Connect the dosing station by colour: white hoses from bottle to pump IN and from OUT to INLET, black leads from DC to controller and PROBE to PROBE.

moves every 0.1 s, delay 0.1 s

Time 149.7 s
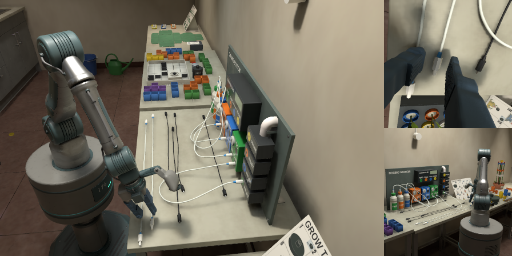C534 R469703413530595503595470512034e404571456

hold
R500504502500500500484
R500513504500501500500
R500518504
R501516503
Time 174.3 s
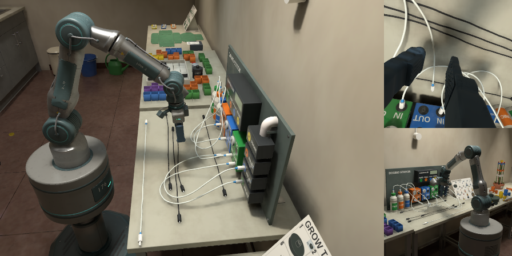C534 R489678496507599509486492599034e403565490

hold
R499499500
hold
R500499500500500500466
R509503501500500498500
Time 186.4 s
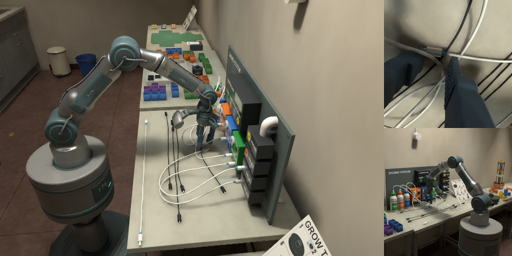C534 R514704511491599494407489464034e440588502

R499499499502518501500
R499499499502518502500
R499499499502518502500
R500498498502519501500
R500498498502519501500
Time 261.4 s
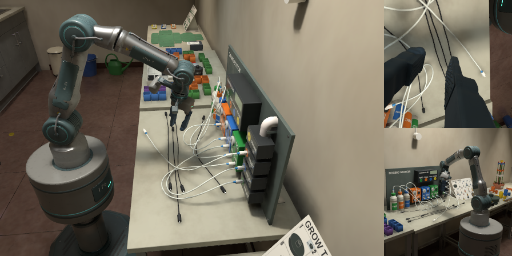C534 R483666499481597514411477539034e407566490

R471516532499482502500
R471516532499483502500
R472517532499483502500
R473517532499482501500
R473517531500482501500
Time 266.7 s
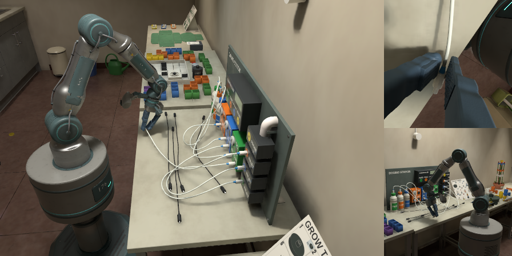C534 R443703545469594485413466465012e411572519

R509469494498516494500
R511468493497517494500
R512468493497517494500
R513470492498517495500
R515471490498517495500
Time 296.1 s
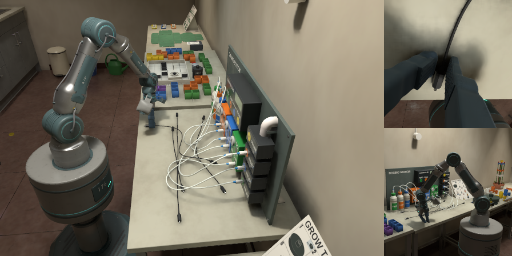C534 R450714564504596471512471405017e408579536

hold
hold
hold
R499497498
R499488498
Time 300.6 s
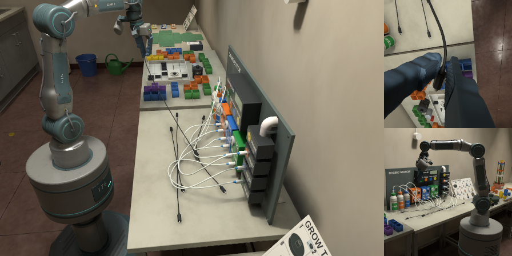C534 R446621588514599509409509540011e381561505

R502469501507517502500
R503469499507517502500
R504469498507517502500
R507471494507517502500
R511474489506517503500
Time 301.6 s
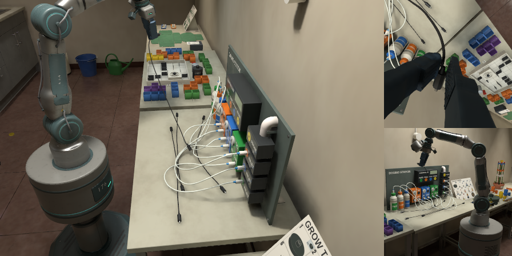C534 R460598575519597518446494584011e381560500

R526528460494507497500
R526529460494507497500
R526528460494507498500
R525528460494507498500
R525529460494506498500
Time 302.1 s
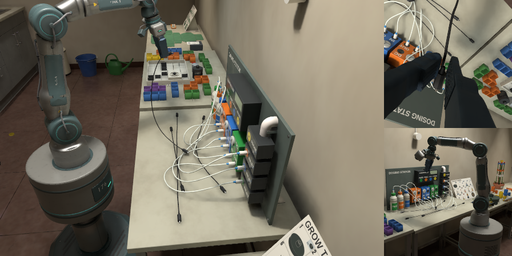C534 R474613553523597506459504591011e380560496

R525529460494506498500
R526528460494506498500
R526528461494505499500
R526529460494505499500
R526529460494505499500
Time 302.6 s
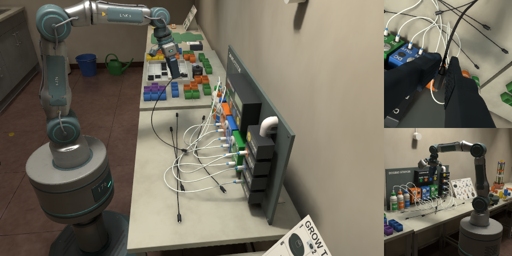C534 R488629531525597494470514594011e385560496

R525529460494505499500
R525528461494505500500
R525528461494504500500
R525529460494504500500
R524529460495504501500
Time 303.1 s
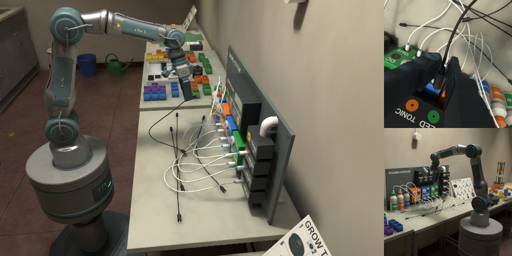C534 R502645509523596482479523595011e397563497

R525528461495503501500
R526528461495503501500
R525528461495503501500
R525528461495503502500
R525528462496503502500
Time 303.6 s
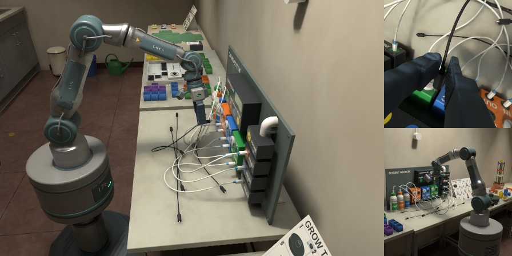C534 R516661487518594472484531594011e414569495

R526529464496502502500
R525527471496502501500
R523525479
R520521488499500500500
R516517494
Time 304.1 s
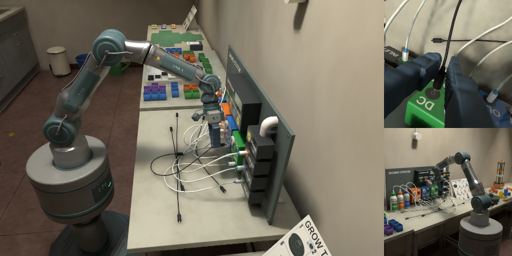C534 R529677470513593466488536593011e432580491

R511511499
hold
hold
hold
hold
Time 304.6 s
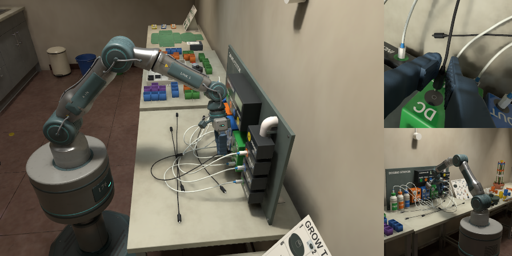C534 R534682468513593466487536592011e438585490

hold
R499499499
hold
hold
R500498500
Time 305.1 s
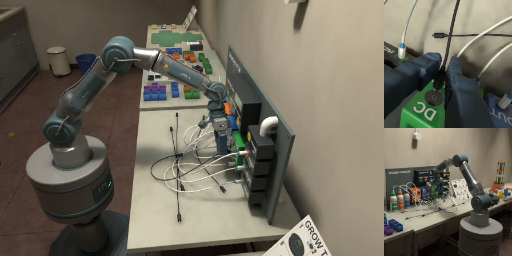C534 R534683468513593466487536592011e438585490

R503498501500501499500
R504499501
R504499501
R504499501
R504498501500501500500
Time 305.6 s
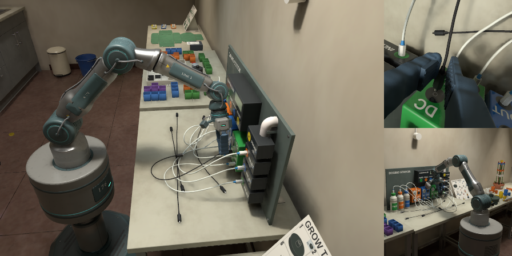C534 R536682469513593465488536593011e439586491

R504498500
R504498500
R504498500
R504498500
R503498500
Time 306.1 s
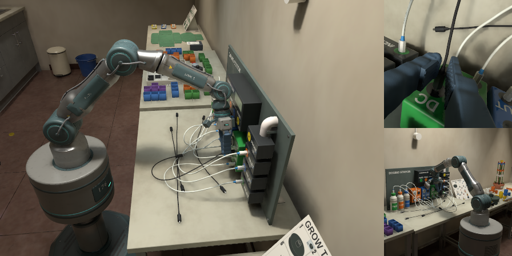C534 R539682469512593465489536593011e441588491

R503498500
hold
hold
R501498499
R500499499500499499510
R499499499500499499506
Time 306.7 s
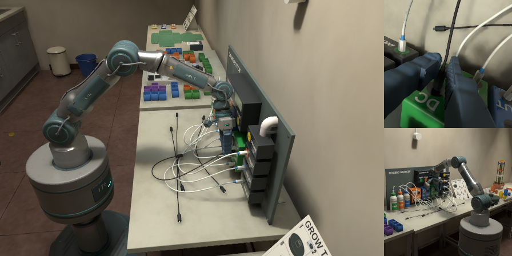C534 R539682469512593465489536593011e442589491

hold
hold
hold
R494502497501497497500
R490505496501494495500
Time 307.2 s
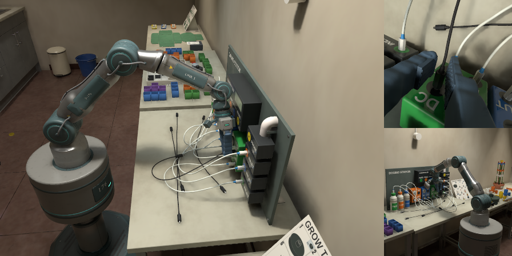C534 R539682469513593465489536593018e441588491

R492502495501495496500
R498499496
R501498497
hold
hold
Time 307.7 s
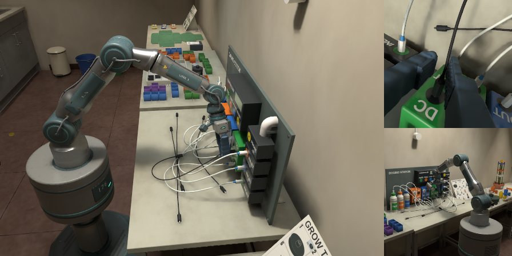C534 R537684467519593467484536592018e437584489

R499498500500500500482
hold
hold
hold
hold
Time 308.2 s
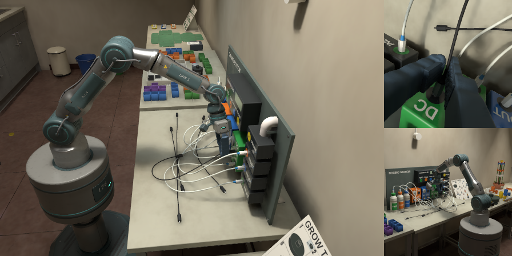C534 R537684467519593467484536592005e437585489

hold
hold
R501497499
R504495499
R507495500
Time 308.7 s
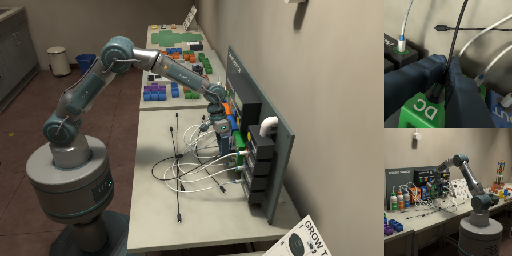C534 R537684468519593467484536592005e438585489

R509496501
hold
hold
R502497499
R499498499
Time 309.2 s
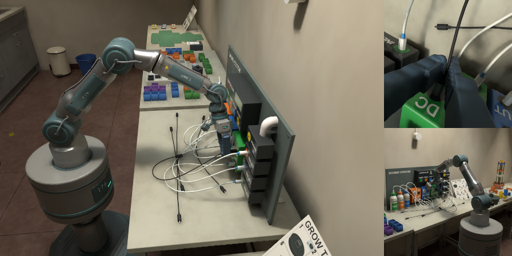C534 R538683468518593467484535592005e439586490

R498497499
R498497499
hold
hold
R498497499500500499513
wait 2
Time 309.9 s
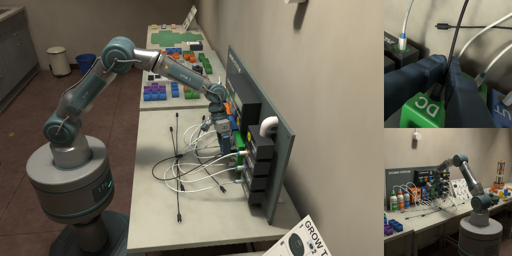C534 R538684468519593467484536592005e438585489

hold
R498495501
R495487504
R490481508500500500515
R487481512500498501500
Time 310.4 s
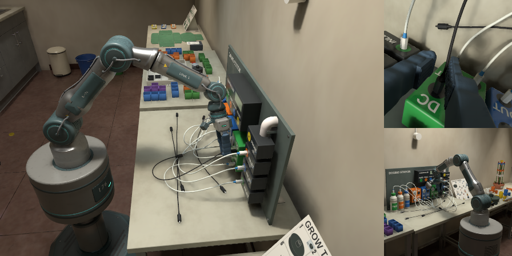C534 R538681468520592467484536592019e436584490

R484487520501495502500
R478494530502491503500
R473498537503488504500
R471498541503486505500
R470499543503485506500
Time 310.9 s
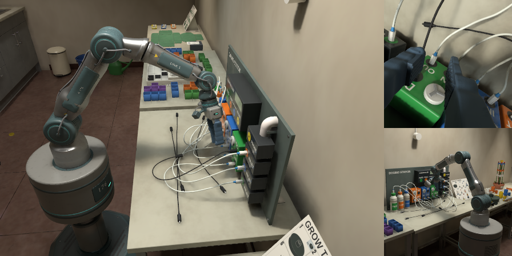C534 R528676482520594472471533590034e427577494

R470500544502485506500
R470501544503486505500
R471502544503486505500
R471503543503485505500
R472505544503485505500
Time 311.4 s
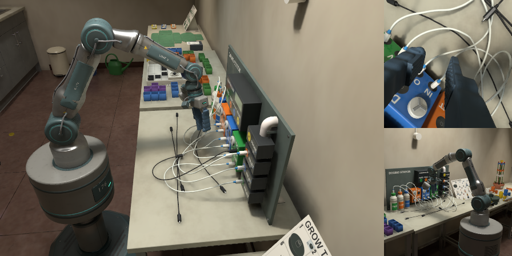C534 R513676507517597481445525579034e418572500

R473506544503486505500
R474508545503486505500
R475509545502485505500
R476511545502485505500
R477513545503486505500
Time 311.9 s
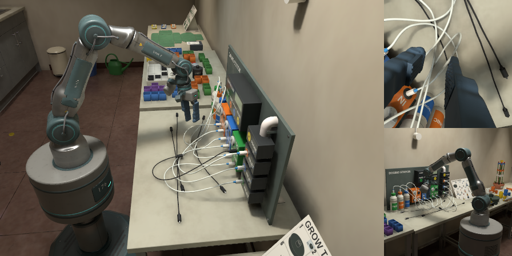C534 R499681534512599490421516559034e414571509

R478515544503486505500
R480517544503486505500
R481519545503486504500
R483521544502486504500
R485523543502485504500
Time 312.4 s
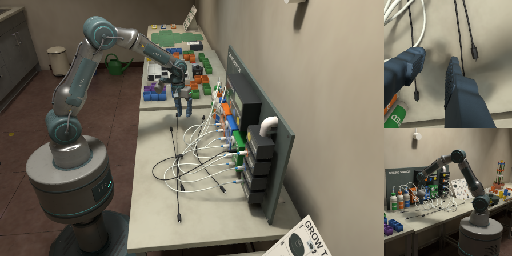C534 R490690557506600496408508539034e416575518

R491523540503486504500
R500521534503489504500
R514518527502493502500
R527515520501497501500
R534511515
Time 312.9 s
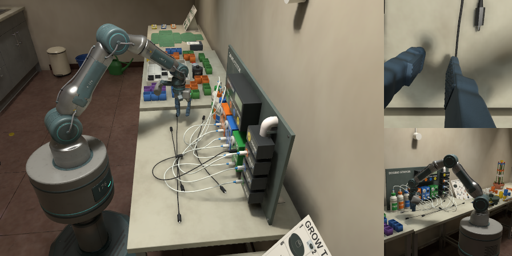C534 R489702577500600499402500517034e424585530

R538506509
R539500506
R537496504
R530494504
R523493503
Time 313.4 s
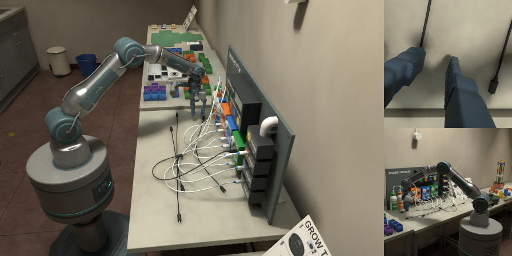C534 R510705582499600500401499517034e438600535

R514494502
R506496500
hold
hold
hold
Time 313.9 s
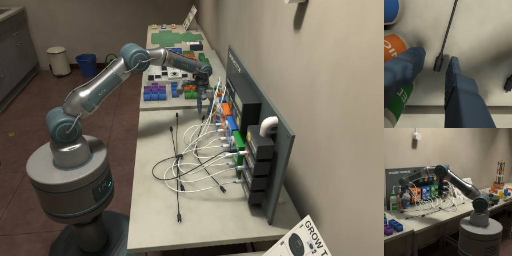C534 R517704583500600500401500517034e442605536

R500508499500500499484
R501518498500500498500
R501520497
R501514498
R500511499
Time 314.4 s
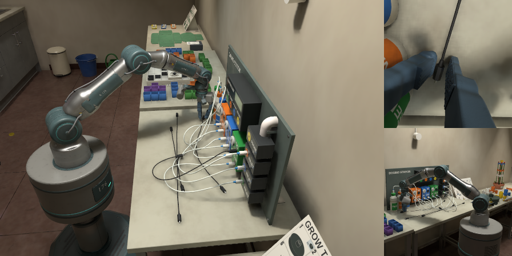C534 R518711583501600500401501517018e443607536

R498510499
R494506500500500503500
R491501501501500506500
R489501501502500508500
R487501501501500509500
